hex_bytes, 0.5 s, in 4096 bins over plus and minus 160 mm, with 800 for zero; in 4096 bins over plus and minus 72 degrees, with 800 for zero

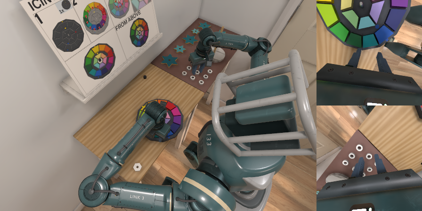R 219 722 683, -1 100 0, -93 -1 -38, 31. L 3 759 332, 0 100 2, 84 1 -54, 46. Base. Camera 819, 2 84 54, 100 -2 0

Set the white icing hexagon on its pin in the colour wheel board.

800800800800800800B7D2588028AD7FB80374B94F800800800
